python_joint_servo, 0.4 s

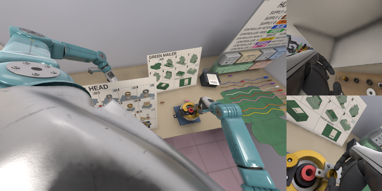R joints 33 16 -44 84 21 -61 18, 518 -79 100, 0 0 -100, 91 41 0, 10, tips 16 30 106, 18 65 108, 7 44 65. L joints 53 82 -92 81 135 -60 -120, 281 460 106, 0 0 -100, 4 100 0, 11, tips 17 -28 107, 18 -66 107, 6 -44 74. Torso joints 432. Base. Head 39 58. Camera 86 43 674, 41 33 -85, 63 -78 0
right.servo_j([0.580, 0.277, -0.774, 1.470, 0.360, -1.064, 0.320])
right.gripper.move(0.010)
right.move_thumb(0.016, 0.030, 0.106)
right.move_index(0.018, 0.065, 0.108)
right.move_middle(0.007, 0.044, 0.065)
left.servo_j([0.921, 1.423, -1.597, 1.418, 2.355, -1.040, -2.091])
left.gripper.move(0.011)
left.move_thumb(0.017, -0.028, 0.107)
left.move_index(0.018, -0.066, 0.107)
left.move_middle(0.006, -0.044, 0.074)
torso.move(0.432)
base.move(0.000, 0.000, 0.000)
head.move(0.681, 1.017)

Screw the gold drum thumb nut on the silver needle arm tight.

right.servo_j([0.811, 0.320, -0.902, 1.140, 1.173, -1.007, -0.757])
right.gripper.move(0.014)
right.move_thumb(0.016, 0.028, 0.106)
right.move_index(0.017, 0.066, 0.107)
right.move_middle(0.007, 0.043, 0.069)
left.servo_j([0.921, 1.423, -1.597, 1.417, 2.355, -1.041, -2.092])
left.gripper.move(0.012)
left.move_index(0.018, -0.066, 0.108)
base.move(0.000, 0.000, 0.001)
